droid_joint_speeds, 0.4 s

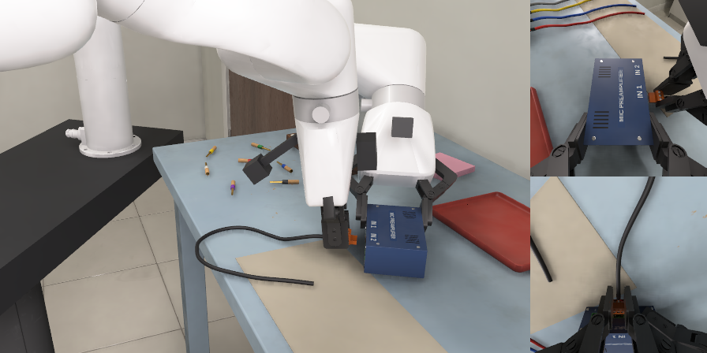R joints -9 53 56 90 -54 60 -123, 594 1 33, 11 1 -99, -10 99 0, 14. L joints 153 -57 -128 98 9 28 -87, 661 56 32, 9 -73 -68, -99 -12 0, 70. Camera 698 -624 384, -27 87 -41, 95 30 -1

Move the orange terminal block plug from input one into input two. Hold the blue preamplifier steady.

[-0.02, -0.02, 0.01, 0.05, 0.00, -0.02, 0.02, 1.00, 0.00, 0.00, 0.00, 0.00, 0.00, 0.00, 0.00, 0.33]
